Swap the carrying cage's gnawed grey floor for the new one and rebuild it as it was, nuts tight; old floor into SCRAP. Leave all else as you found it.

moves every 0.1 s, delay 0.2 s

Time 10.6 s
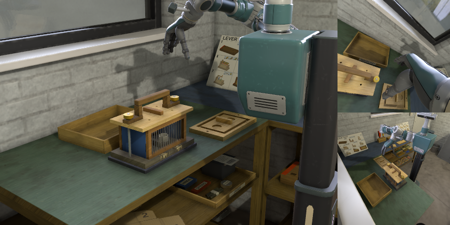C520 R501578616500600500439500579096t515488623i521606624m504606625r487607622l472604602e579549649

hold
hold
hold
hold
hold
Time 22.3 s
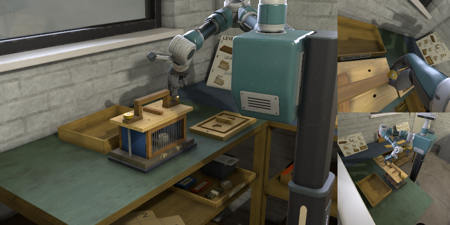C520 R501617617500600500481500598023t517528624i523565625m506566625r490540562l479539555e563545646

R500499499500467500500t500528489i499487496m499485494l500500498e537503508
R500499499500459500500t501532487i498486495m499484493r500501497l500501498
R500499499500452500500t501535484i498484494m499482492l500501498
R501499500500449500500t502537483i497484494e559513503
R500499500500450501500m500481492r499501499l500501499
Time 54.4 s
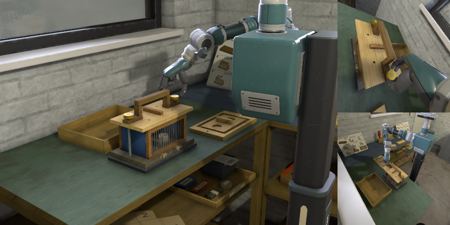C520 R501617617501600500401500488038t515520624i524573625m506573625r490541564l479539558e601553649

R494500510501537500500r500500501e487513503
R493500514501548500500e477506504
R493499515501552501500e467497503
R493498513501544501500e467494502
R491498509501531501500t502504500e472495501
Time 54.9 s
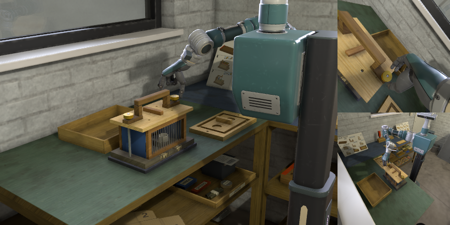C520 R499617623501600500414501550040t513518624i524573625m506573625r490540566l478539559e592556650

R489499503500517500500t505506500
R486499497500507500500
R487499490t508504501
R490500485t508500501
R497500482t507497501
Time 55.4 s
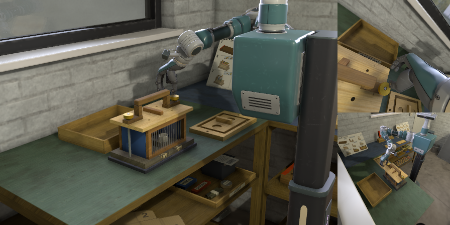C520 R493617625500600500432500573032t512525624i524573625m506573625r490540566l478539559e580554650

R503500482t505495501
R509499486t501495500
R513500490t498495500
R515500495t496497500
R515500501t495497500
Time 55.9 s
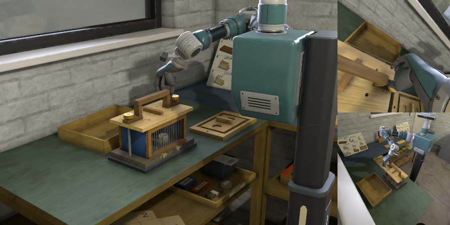C520 R495617618500600500432500573036t521522624i524573625m506573625r490540566l478539559e577554650

R514500507t493497500
R511500513t491499500e519500500
R505500515t491503499
R498499516t493507499
R491499513t496509499
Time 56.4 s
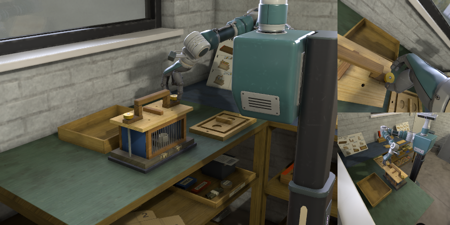C520 R501617621500600500432500573045t514513625i524573625m506573625r490540566l478539559e585555650

R486499509t500509499
R489499503t503507500
Rt505505500
Rt506503500
R500499498t507501500
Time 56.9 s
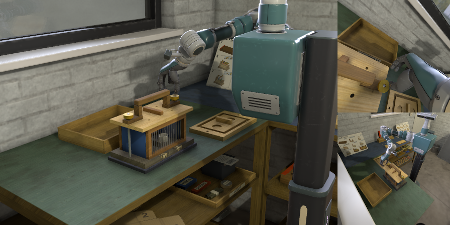C520 R497617626500600500432501573034t509524624i524573625m506573625r490540566l478539559e584555650

Rt506498501
R496500496t505497501
R491500494t505495501
R489500490t505494501
R490500485t505493501
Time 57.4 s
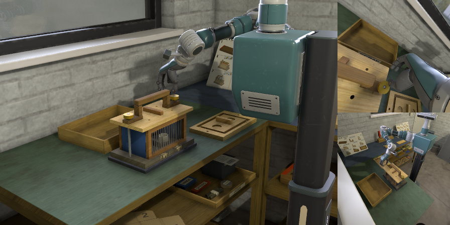C520 R495616626500600500432500573032t513526624i524573625m506573625r490540566l478539559e583555650

R496500482t504493501
R503500482t503492501
R509500486t501492501
R514500490t498492501e506498500
R515500496t497495500
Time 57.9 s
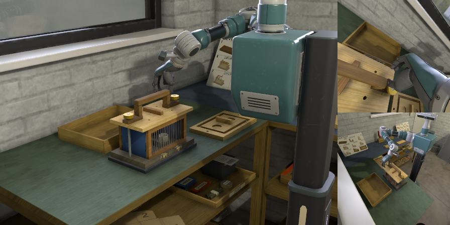C520 R493616619500600500432500573038t520520625i524573625m506573625r490540566l478539559e576554650

R515500501t495498500
R513500506t494499500
R510499511t493502500
R504499514t493504500
R498499516t494507499
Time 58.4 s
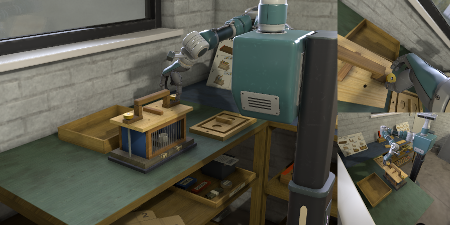C520 R500616620500600500432501573045t518513625i524573625m506573625r490540566l478539559e584554650

R492500514t497509499
R487499510t500511499
R484499502t503510499
R483498496t505509499
R486499490t506505500
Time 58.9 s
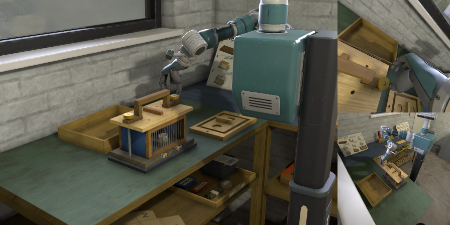C520 R497617626501600500432501573038t509520624i524573625m506573625r490540566l478539559e584555650

R490499486t507501500
R496500483t507498501e487496498
R502500483t506495501
R508500485t504493502
R513500488t502491502
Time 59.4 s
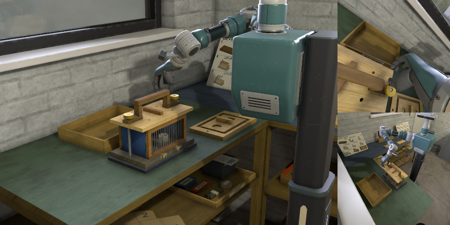C520 R492616621500600500432500573029t517529623i524573625m506573625r490540566l478539559e577553650

R518500491t499490502
R522499494t497493501
R518499496t495496500
Rt497500499
Rt498502499
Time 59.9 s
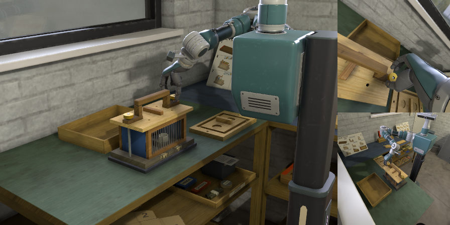C520 R500616617500600500432500573040t518518625i524573625m506573625r490540566l478539559e580554650

hold
Ri500499500m500499500
Rt500506500i500495500m500495500
R501499498500498500500t500511500i500495500
R501499498500496500500i500495500m501495500
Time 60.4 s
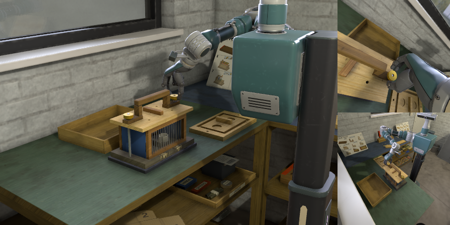C520 R501616617500600500432500573038t515520624i524572625m506572625r490540566l478539559e582554650

R501499499500494500500t500499500i500495500m501495500
R500500499500484500500t500504499i500497499m500496499
R500500499500470500500t501513496i499494498m499494497r500500497l501500498e533504499
R501500499500461500500t502522493i499493497m499492496
R501500499500458500500r500500497l501501497
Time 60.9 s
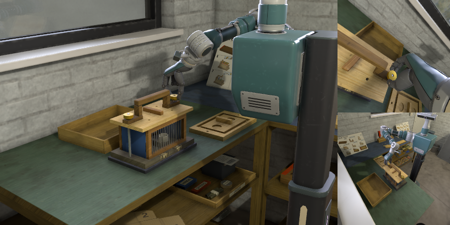C520 R501616617501600500416501555027t516525624i524566625m506567625r490540565l479539559e589555650

R500500499500458500500i499491498m500491497r500500497
R499499499500458501500t500518495m500490497r500500497l500500498
R499498499500470501500i498490498r500500497l500500498
R499496499500486501500r500500497l500500498
hold
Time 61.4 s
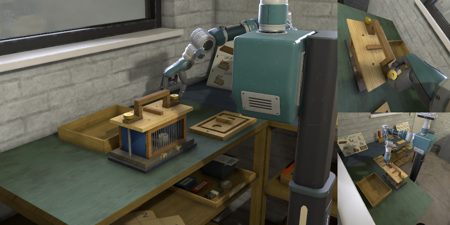C520 R501616616500600500401500490024t516527624i524566625m506567625r490540561l479540555e601558649

Rr500501497l500501498
R500499499500500500500
hold
Ri499492498r499501499l500501499
hold
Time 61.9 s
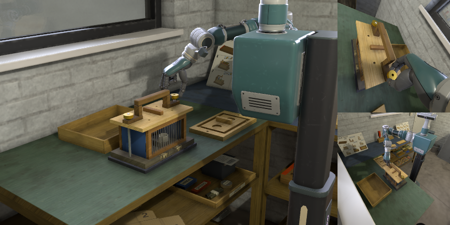C520 R501615616500600500401500486025t516526624i524565625m506567625r490541557l478541552e602558649

R500495499e501495499
R500489499t499520494r500502499l500500499
R500484499
R500482500
R502489506
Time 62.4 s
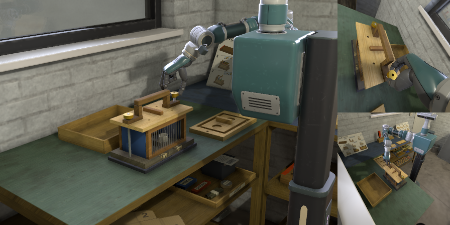C520 R501612617500600500401500486024t515527624i524565625m506567625r490543556l478542551e602556649

R504498513
R506509522500501500500
R508516530
R510522538
R512524542500501500500
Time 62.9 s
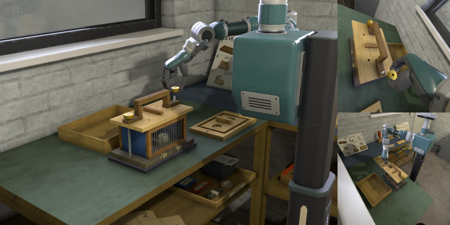C520 R503613626500600500401500487024t515527624i524565625m506567625r490543556l478542551e607558648

R512525544t502519494
R512525544501501500500
R511526543
R511527541501501500500
R510532537e497503500
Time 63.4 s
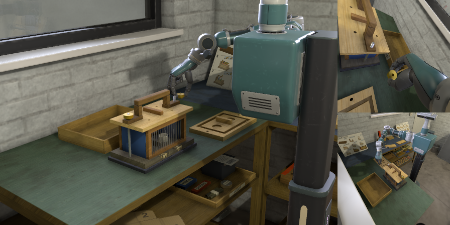C520 R509626648500600500401500488024t516527624i524566625m505567625r490543556l478542551e613563646

R509537532500501500500e492504502
R506541523e488505504
R505545515
R503542507
R502537502501500500500
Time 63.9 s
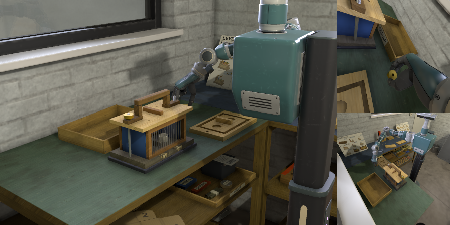C520 R513645664500600499401500490024t516527624i524566625m505567625r490543556l478542551e609565648

R500526499
R500518498
R500510498
hold
hold
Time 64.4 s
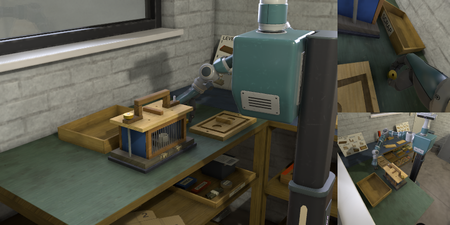C520 R513659665500600500401500490024t516527624i524566625m505567625r490543556l478542551e604569649

Rt501517495m501491496
R501499498t500507499i499496499m500496499
R501498498t500499500i500501500m499500500
R500497498m499501500
R500496498t500499500i500502500m500502500
R500494498t500499500i500502500m500502500
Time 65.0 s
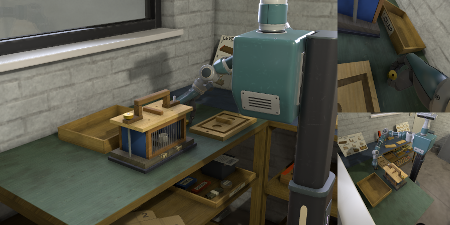C520 R513659665500600500401500490027t515525624i524567626m505568626r490543556l478542551e604569649

R500492498t500497500i500504500m500504500
R500490498t500493500i500508500m501507500r500498504l501499504
R500488498r500499503l500499503
R500487498m501503500r500498507l501498505
R500491498i499502500r500499504l500499503
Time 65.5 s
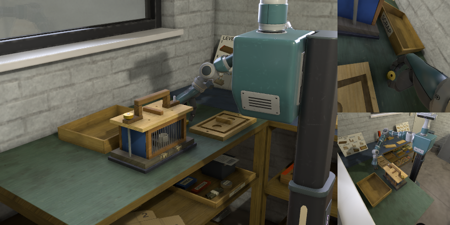C520 R513656665500600500401500490039t515520624i524573626m506575626r490542558l478541553e606568648

Rr500500504l500500503
Rr500500502l500500503
Rr500500502l501500502
hold
Rr500500502l501500501
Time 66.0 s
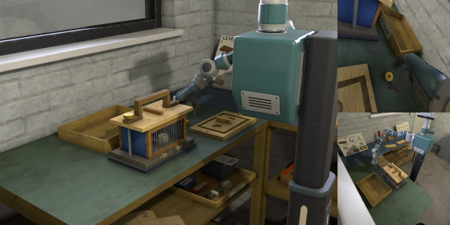C520 R513653665500600500401500490044t515518624i523576626m506576626r490541564l478540558e606568648

Rr500499501
R501498498r500499501
hold
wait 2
R500485499t500502500i500498500m500498500
R500470499t500505500i500497500m500497499e508491499
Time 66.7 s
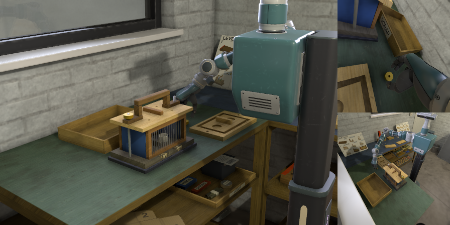C520 R513653665500600500401500490044t515518624i523576626m506576626r490540566l479540559e607568648

R500455498t500501500i500498500m500498500
R500448498
R500444498
R499442498
R498441496
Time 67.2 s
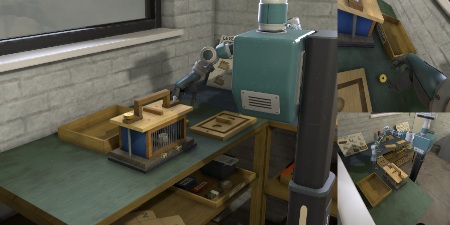C520 R513637665500600500401500490039t515520624i523574626m506574626r490540566l479540559e611564647

R496442492500501500500
R491449481501504499500
R484458468501509499500e493487501
R477473456502514499500
R474486450503518499500
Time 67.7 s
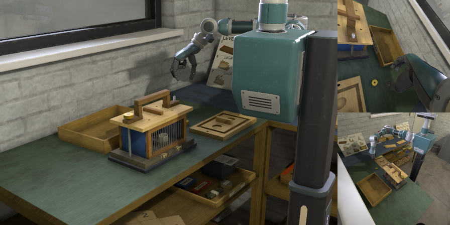C520 R511607660501600501400501493040t515519624i523574626m506574626r490540566l479540559e613559646

R473496446503518498500
R472498446503518499500
R472499446503517499500
R472500446503517499500e444476502
R472500445503517499500e436473497
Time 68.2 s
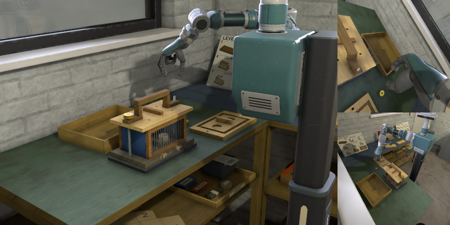C520 R497601635504600506403503523040t515519624i523574626m506574626r490540566l479540559e596551649

R472499445503517499500e430473490
R472499446503517499500
R473499447503518499500
R473500446503518499500
R473500446503517499500e428487460
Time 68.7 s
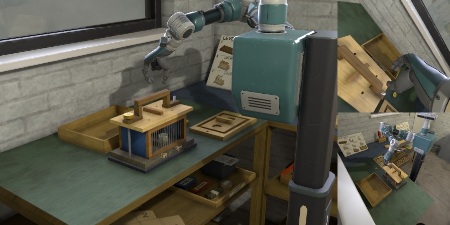C520 R483601609509599510414503551040t515519624i523574626m506574626r490540566l479540559e560538643

R473500446503517499500e433489454
R473499447503517499500e440492450
R476500451503517499500e448498450
R479502458503516499500e457502453
R484509467502511499500
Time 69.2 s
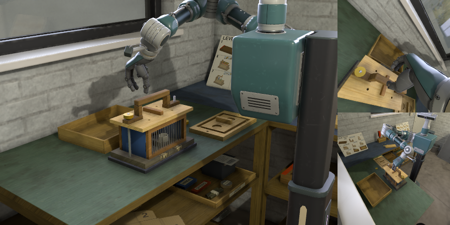C520 R470601585514598511431501573040t515519624i523574626m506574626r490540566l479540559e532534625

R488515476501506500500
R494521486500502500500
R497522493
R500515497
hold
